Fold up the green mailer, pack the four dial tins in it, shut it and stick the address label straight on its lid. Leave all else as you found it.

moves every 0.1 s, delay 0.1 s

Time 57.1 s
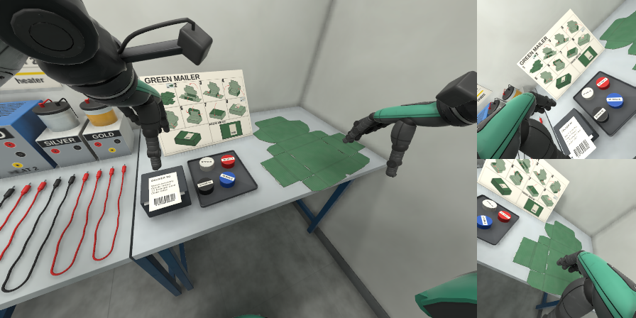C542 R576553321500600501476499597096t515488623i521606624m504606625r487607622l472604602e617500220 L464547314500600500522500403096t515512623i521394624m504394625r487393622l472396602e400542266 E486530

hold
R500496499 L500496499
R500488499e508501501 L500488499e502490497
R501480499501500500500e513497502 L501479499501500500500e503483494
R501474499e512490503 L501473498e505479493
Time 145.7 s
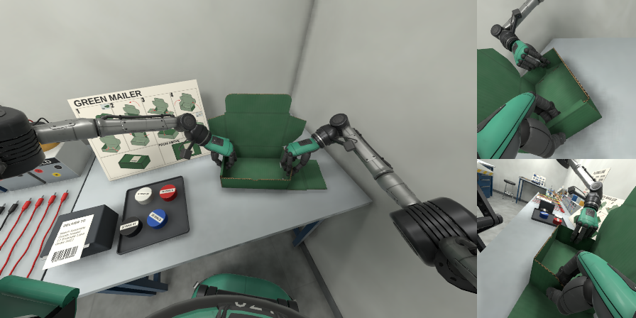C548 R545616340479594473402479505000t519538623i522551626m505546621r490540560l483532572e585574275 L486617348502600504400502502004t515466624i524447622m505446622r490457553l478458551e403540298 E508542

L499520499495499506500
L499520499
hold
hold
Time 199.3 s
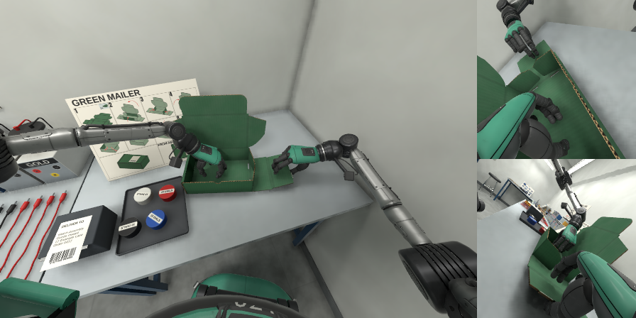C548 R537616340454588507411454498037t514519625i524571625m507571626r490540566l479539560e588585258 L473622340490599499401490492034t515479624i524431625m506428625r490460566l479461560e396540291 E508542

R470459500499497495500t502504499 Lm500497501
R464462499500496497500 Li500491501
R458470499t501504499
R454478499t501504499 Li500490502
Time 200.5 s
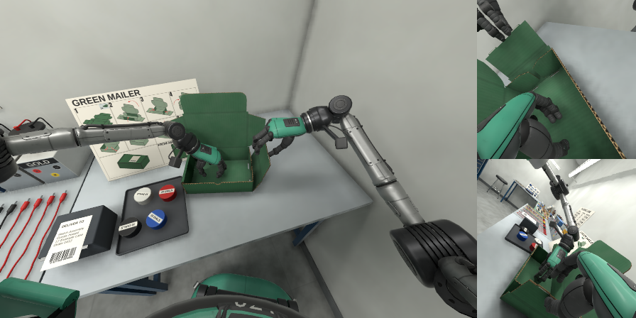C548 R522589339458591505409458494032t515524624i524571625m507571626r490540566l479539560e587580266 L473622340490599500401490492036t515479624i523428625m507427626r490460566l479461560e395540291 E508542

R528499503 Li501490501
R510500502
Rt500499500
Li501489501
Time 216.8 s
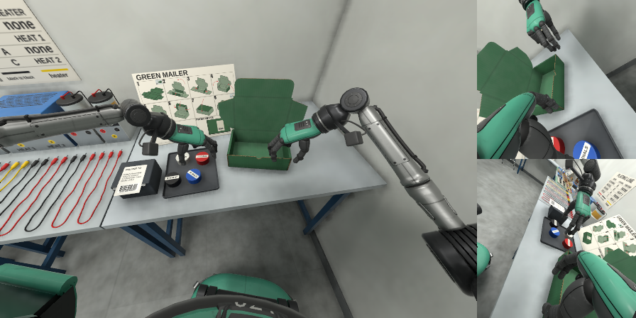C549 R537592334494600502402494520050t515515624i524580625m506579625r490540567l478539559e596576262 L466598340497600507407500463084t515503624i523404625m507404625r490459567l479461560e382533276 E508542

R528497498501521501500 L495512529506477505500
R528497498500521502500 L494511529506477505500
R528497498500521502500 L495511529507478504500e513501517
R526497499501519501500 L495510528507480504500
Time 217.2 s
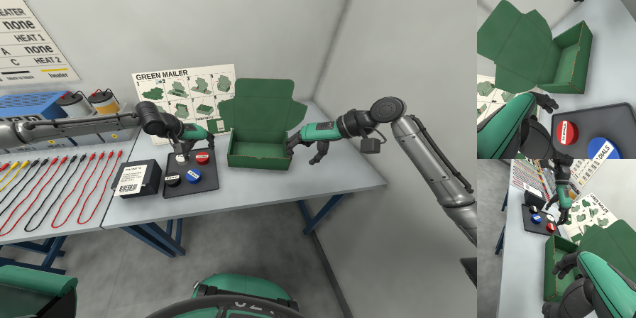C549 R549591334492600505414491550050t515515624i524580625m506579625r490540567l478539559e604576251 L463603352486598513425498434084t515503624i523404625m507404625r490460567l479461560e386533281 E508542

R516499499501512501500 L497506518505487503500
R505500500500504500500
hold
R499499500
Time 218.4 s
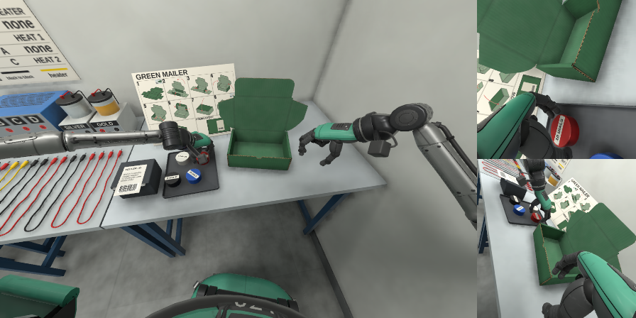C549 R556590333492599507425490565050t515515624i524580625m506579625r490540567l478539559e608576245 L462618360480597515439500421056t516489624i523417626m507418625r490459567l479461560e392538288 E508542

Lt500499500i500500499m500501500r500500499
Lt501493499i500500499m500502499r500500498l500499498
Lt502485498i499503499m500505498r500500497l500500497
Lt502484498i499506500m500507498r500500497l501500497
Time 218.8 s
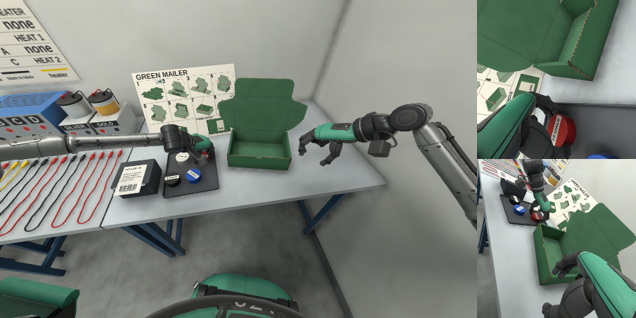C549 R556590334492599507425490565050t515515624i524580625m506579625r490540567l478539559e608576245 L462620360480597516439500421050t515486624i524421625m506420625r490459565l479461559e393540288 E508542

Lt501483498i499509500m500511498r500500497l501500497
Lr500500497
Lt501483497r500500497l500500498
Lr500500497l500500498
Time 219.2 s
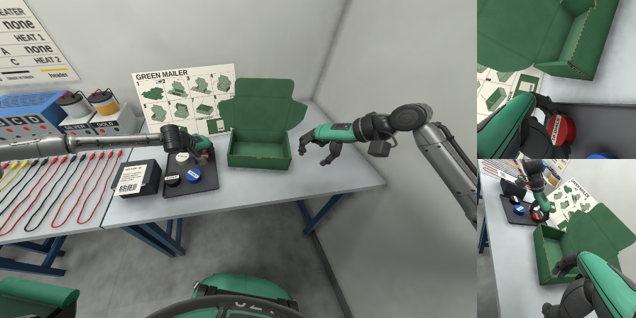C549 R556590334492599507425490565050t515515624i524580625m506579625r490540567l478539559e608576245 L462620360480597516439500421048t515485624i523422626m506421625r490460562l479461555e393540288 E508542

L500495500
L500487500r500499497l500499498
L500472501e496487497
L500462500e495483496
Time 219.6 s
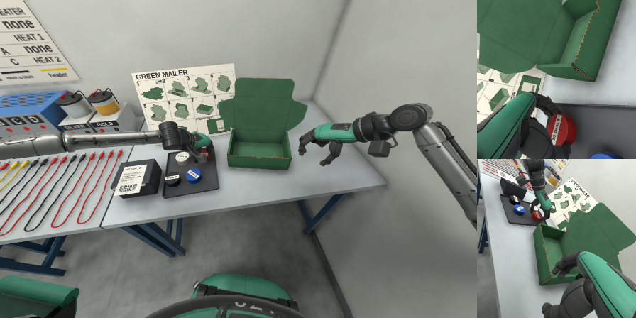C549 R556590333492599507425490565050t515515624i524580625m506579625r490540567l478539559e608576245 L462616359480597515439500421048t516485624i523422626m507421625r490459559l479460553e392539287 E508542

L501473499r500499498l500499499
L500491499
hold
L500499501r499499499l500499499
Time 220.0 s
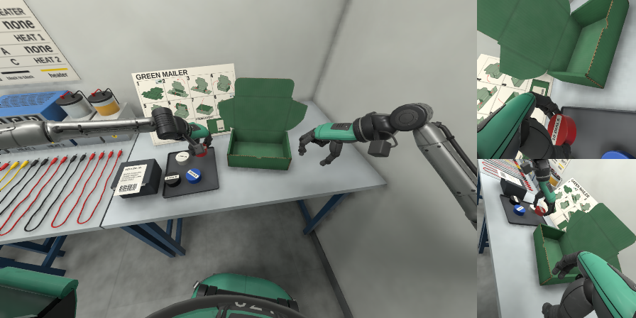C549 R556590333492599507425490565050t515515624i524580625m506579625r490540567l478539559e608576245 L462607359480597516439500421048t516485624i523422626m507421625r490458557l478459552e391534286 E508542

L504496501500501500500
L519481504500510500500
L537468509500519500500
L552472512500523500500
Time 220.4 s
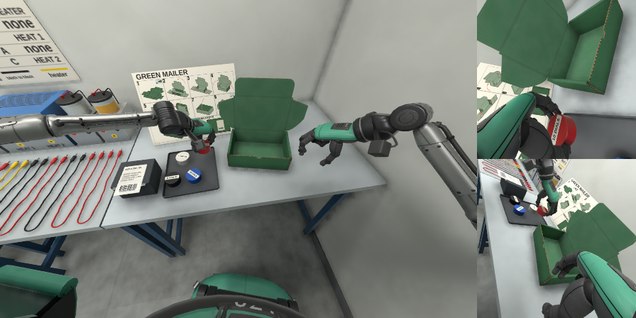C549 R556590333492599507425490565050t515515624i524580625m506579625r490540567l478539559e608576245 L467602361481597518431500427048t516485624i523422626m507421625r490458556l478458551e392533287 E508542

L559486513500522500500
L562495513500521500500e541497529
L562499513500521500500e547499528
L562499513501521500500
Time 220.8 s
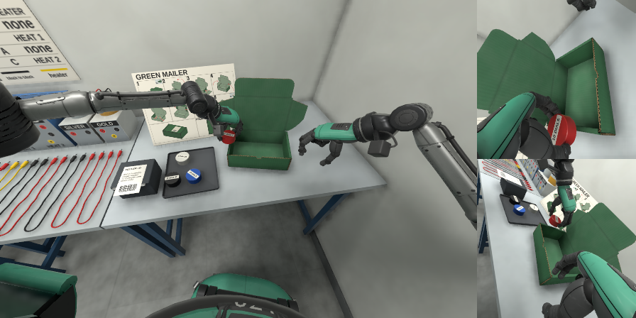C549 R556590334492599507425490565050t515515624i524580625m506579625r490540567l478539559e608576245 L493597367488597522411499454048t516485624i523422626m507421625r490458556l478458551e406530299 E508542

R500500499 L561500512501521500500
L561501512500521499500
L558505512500520499500
L544520509500515500500
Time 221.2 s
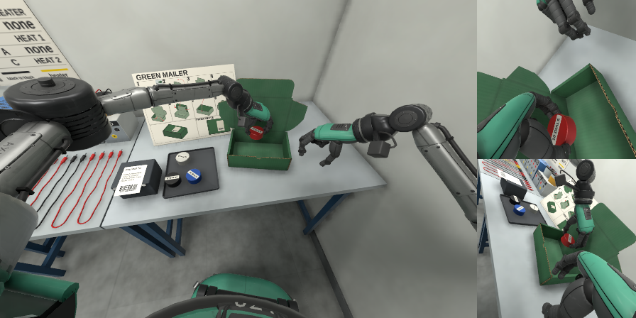C549 R556590334492599507425490565050t515515624i524580625m506579625r490540567l478539559e608576245 L520597372496597525401500484048t516485624i523422626m507421625r490458556l478458551e429535308 E508542

L527535506501509500500
L511543503e523523497
L502543501501501500500e513521496
L498533500e507517496
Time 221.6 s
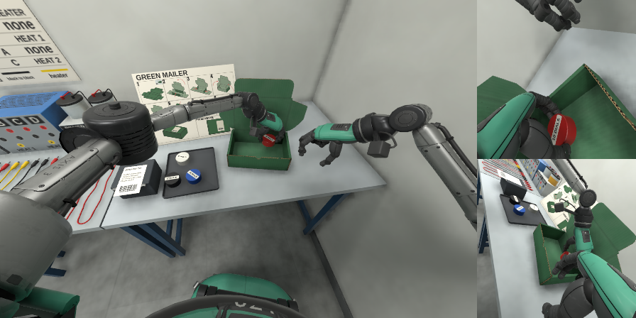C549 R556590334492599507425490565050t515515624i524580625m506579625r490540567l478539559e608576245 L531612375499597525400500496048t516485624i523422626m507421625r490458556l478458551e447545309 E508542

L499522499e504512497
L499509500e502505498
L499504499e500502499
hold
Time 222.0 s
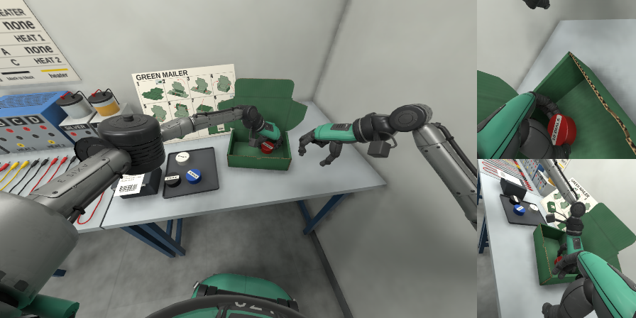C549 R556590334492599507425490565050t515515624i524580625m506579625r490540567l478539559e608576245 L530620375499597526400500496048t516485624i523422626m507421625r490458556l478458551e450551307 E508542

hold
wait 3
L499499500
hold
L500499500
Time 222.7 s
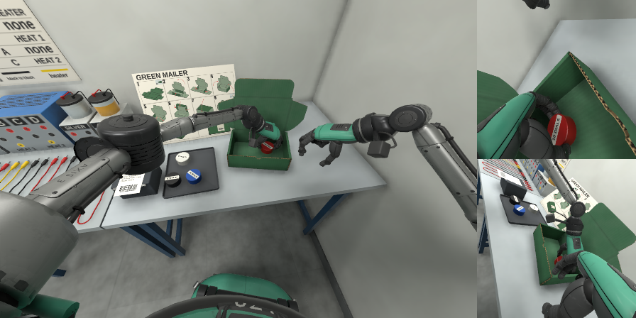C549 R556590334492599507425490565050t515515624i524580625m506579625r490540567l478539559e608576245 L530620375498597526400500496048t516485624i523422626m507421625r490458556l478458551e449551307 E508542

hold
L500499500
L500500500t500491499i500504499m500505499
L500501500t499500500i500501500m500501500
Lt500501500i500499500m500499500
L500499500t500501500i500498500m500498500
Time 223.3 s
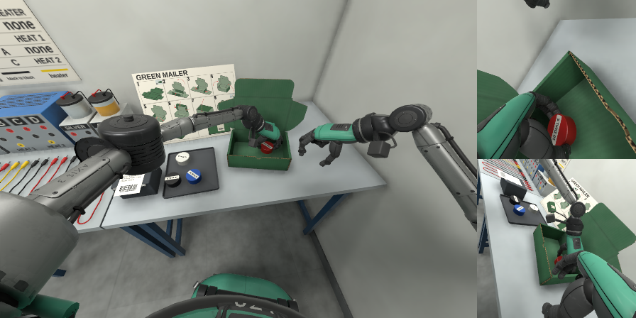C549 R556590334492599507425490565050t515515624i524580625m506579625r490540567l478539559e608576245 L530620375498597526400500496049t515486624i524422625m507421625r490458556l478458551e450551307 E508542

L500486500t500501500i500497500m500497500
L500464500t500502500i500497500m500497500
L497448499t500508500i500492500m500492500r500500503l501502502
L492445498t500513500i500488500m500488500r500501504l501502503e481470505
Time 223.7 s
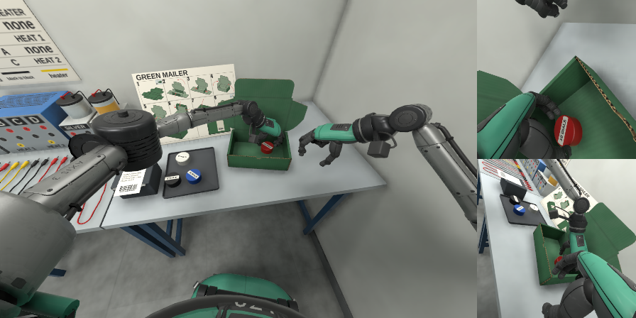C549 R556590333492599507425490565050t515515624i524580625m506579625r490540567l478539559e608576244 L530613375499597526400500496054t515488624i524419626m507418626r490458556l478458551e448548308 E508542

L476458496t500514500i500487500m500487500r500502507l501502506e469475502
L453480492t500509500e450486496
L436495490499499499500r500500504e438495489
L430501488r500500502l500500502e438499483
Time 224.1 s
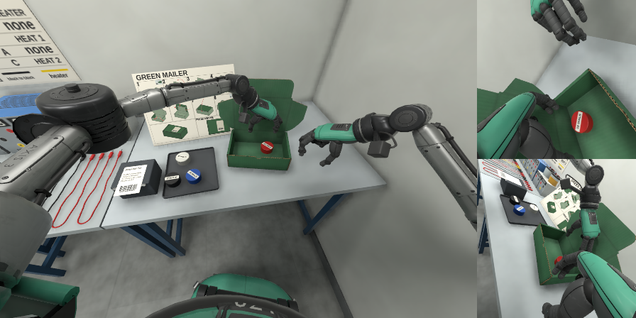C549 R556590334492599507425490565050t515515624i524580625m506579625r490540567l478539559e608576245 L519596373498596527400499496082t515502625i524405626m507405626r490459562l479461556e432538309 E508542

L431502488r500500502l500500502e443500478
L432502488
L432502488499499501500
L431502488r500500501
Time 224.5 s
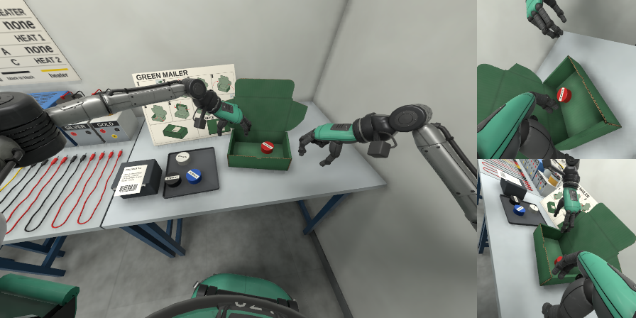C549 R556590334492599507425490565050t515515624i524580625m506579625r490540567l478539559e608576245 L490596368499596527400501495084t515503625i524404626m507404626r490459565l478461559e407537300 E508542

L430505488e461500467
L431511489e467500467
L434518489499499500500e473503469
L436525489
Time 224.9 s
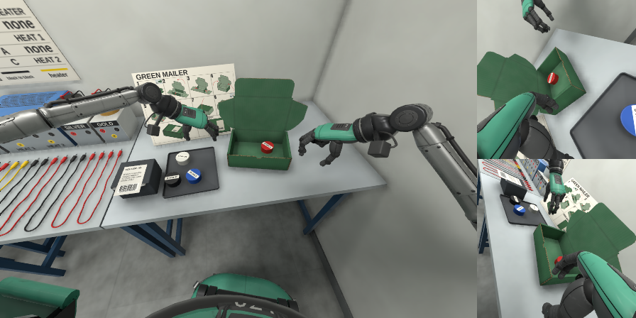C549 R556590333492599507425490565050t515515624i524580625m506579625r490540567l478539559e608576245 L461598363498596527400500494084t515503625i524404626m507404626r490459566l478461559e390538285 E508542

L451523491499499500500
L476511496
hold
hold
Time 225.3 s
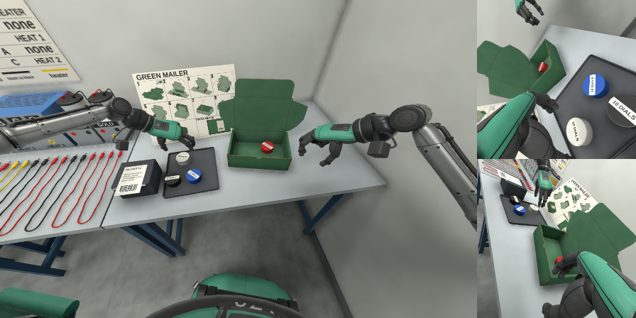C549 R556590334492599507425490565050t515515624i524580625m506579625r490540567l478539559e608576245 L441606360499597526400501493084t515503625i524404626m507404626r490459566l478461559e383540276 E508542

hold
L500500500
hold
L500501500
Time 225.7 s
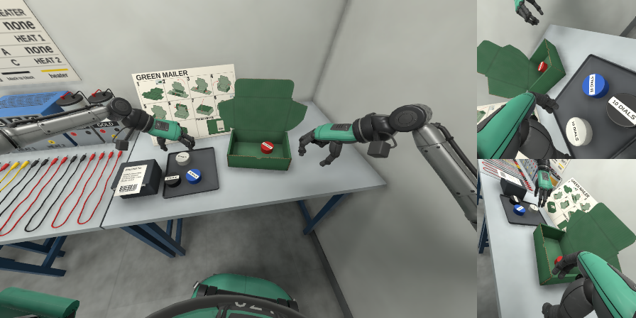C549 R556590334492599507425490565050t515515624i524580625m506579625r490540567l478539559e608576245 L441606360498597526400500493084t515503625i524404626m507404626r490459566l478461559e383540276 E508542

hold
hold
hold
L500514500t500495500i500505500m500505500
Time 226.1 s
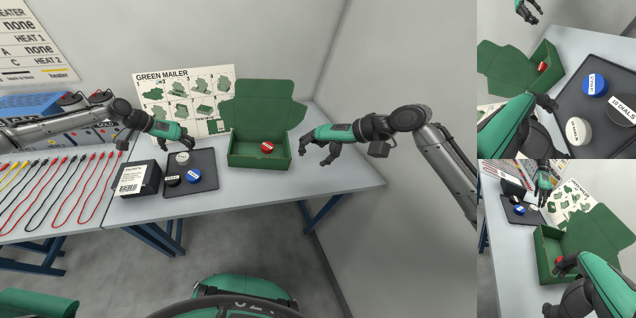C549 R556590334492599507425490565050t515515624i524580625m506579625r490540567l478539559e608576245 L441606360498597526400500493084t515503625i524404626m507404626r490459566l478461559e383540276 E508542

L500529500t500489500i500510500m500511500
L500531500t500489500i500511500m500512500
L500523500t500489500i500511500m500512500
L500515499t500490500i500511500m500512500
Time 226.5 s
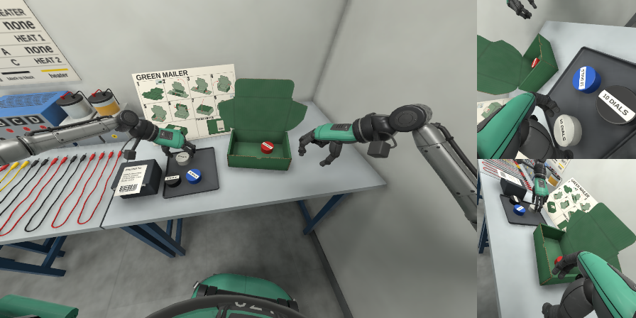C549 R556590334492599507425490565050t515515624i524580625m506579625r490540567l478539559e608576244 L441617360498597525400500492063t515493625i524414626m507414626r490459566l478461559e385543278 E508542

L499508499500500501500t500490500i500511500m500512500
L499503500t500490500i500505500m500506500
Lt500499499i500501499m500502499
Lt500492499i499503499m500504498r500500498l501500499
Lt501485498i499507499m500508498r500500497l501500497
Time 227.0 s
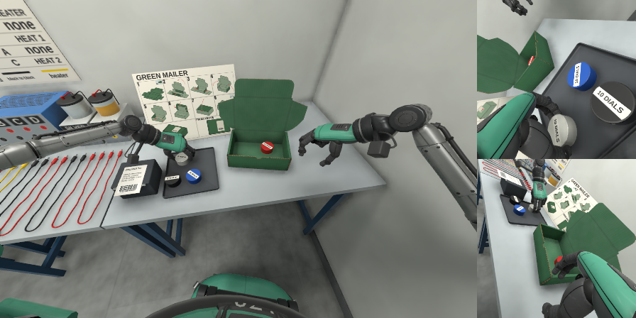C549 R556590334492599507425490565050t515515624i524580625m506579625r490540567l478539559e608576245 L441620360498597526400500493050t515487625i524422626m507422626r490459566l478461559e385544279 E508542

Lt501483498i499508499m500508498
Lt501482498i499510499m499510498r500500497
Lr500500497l501499498
L500499500l501499498
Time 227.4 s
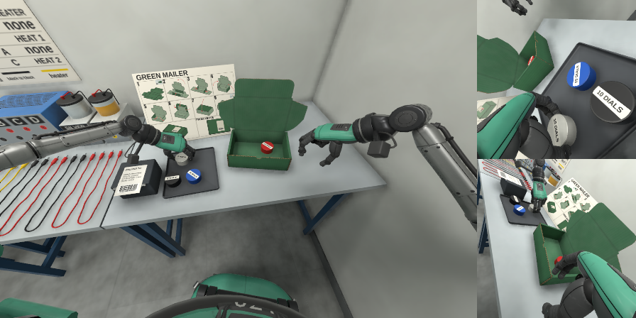C549 R556590334492599507425490565050t515515624i524580625m506579625r490540567l478539559e608576245 L441620360498597526400500493048t515486624i524423625m506423625r490459563l479461556e385544278 E508542

L500494500t501482497r500500497l500500498
L500487500l500500498
L500472500e496488497
L501463500r500499497l500499498
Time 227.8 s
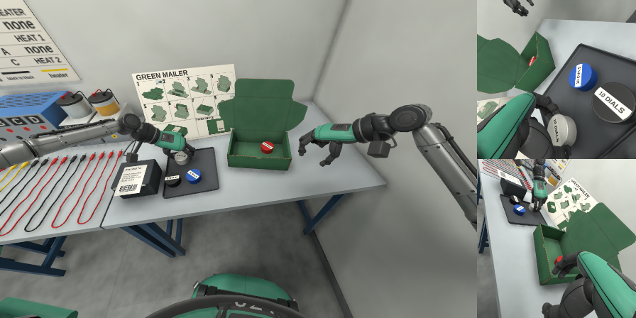C549 R556590333492599507425490565050t515515624i524580625m506579625r490540567l478539559e608576244 L441618360498597526400500492048t515486624i524423625m506423625r490460560l479460554e385544278 E508542

L501473500
L500491499
hold
Lm501509498r500499499l500499499
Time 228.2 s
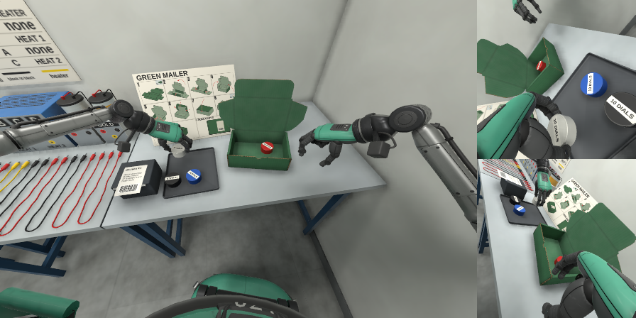C548 R556590334492599507425490565050t515515624i524580625m506579625r490540567l478539559e608576245 L441608360498597526400499492048t515486624i524423625m506423625r490459557l478459552e383540277 E508542

L504497501
L524486504
L546475507500501500500
L558474507
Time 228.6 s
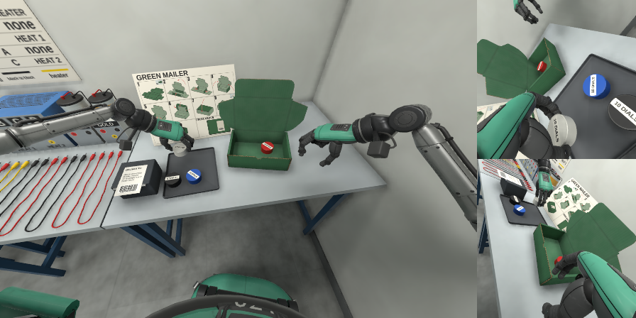C549 R556590334492599507425490565050t515515624i524580625m506579625r490540567l478539559e608576245 L445606361498597525400500493048t515486624i524423625m507423625r490458556l478458551e385540278 E508542

L561481504500501500500e522494527
L563489501500502499500e525494527
L564495499501502499500e528497527
L564498498501502500500e533499527
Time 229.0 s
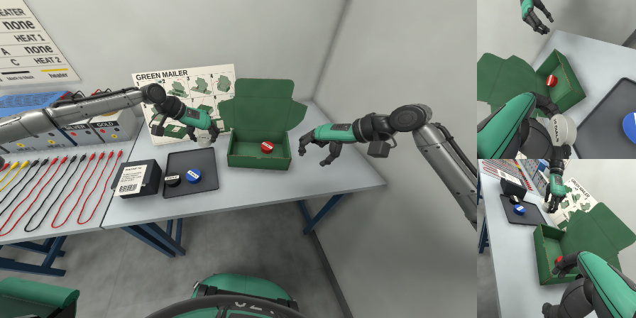C549 R556590333492599507425490565050t515515624i524580625m506579625r490540567l478539559e608576245 L471597363498597525400500495048t515486624i524423625m507423625r490458556l478458551e394538290 E508542

L564499497500502500500e536499526
L564498497500502500500e540499525
L564500497501502500500e542500522
L563501498501502499500e546500520
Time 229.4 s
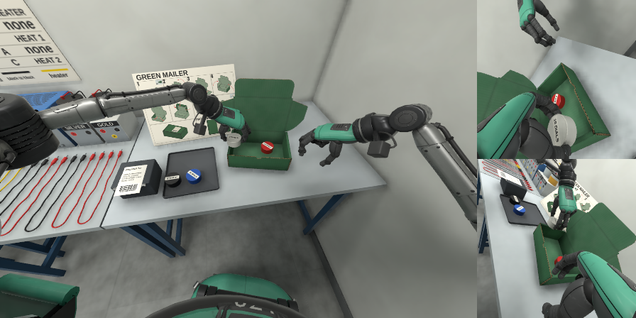C549 R556590333492599507425490565050t515515624i524580625m506579625r490540567l478539559e608576245 L499597361499597525400499498048t515486624i524423625m507423625r490458556l478458551e410537301 E508542

L559505498501502499500e546502516
L543520498501502500500e537510510
L525535499e525517504
L510543500e515522500
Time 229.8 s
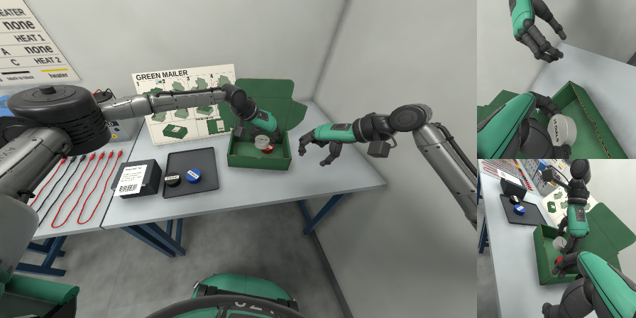C549 R556590334492599507425490565050t515515624i524580625m506579625r490540567l478539559e608576245 L523601361499597525400499501048t515486624i524423625m507423625r490458556l478458551e429539308 E508542

L502542500e508521498
L498533500e504517498
L498522500e503511498
L499510500
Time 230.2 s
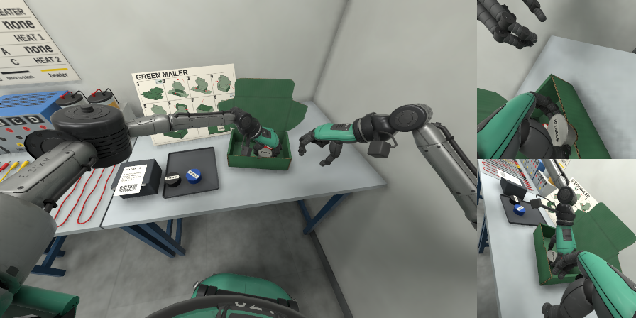C549 R556590333492599507425490565050t515515624i524580625m506579625r490540567l478539559e608576245 L526618360500597525400499501048t515486624i524423625m507423625r490458556l478458551e434547308 E508542

L500503499
hold
hold
Lt500487498i499507499m500507498r500499500
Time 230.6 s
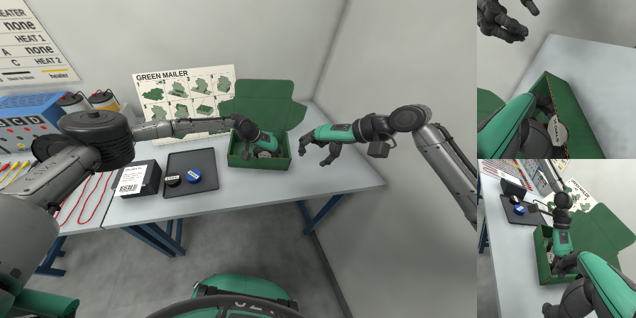C549 R556590334492599507425490565050t515515624i524580625m506579625r490540567l478539559e608576245 L526621360500597526400500501048t515486624i524423625m507423625r490458556l478458551e435549308 E508542

Lt500495500i500502500m500502500
Lt500501500i500499500m500499500r500501500
Lt500501500r500501500
Lt500501500i500498500m500498500
Lt500502500i500498500m500498500
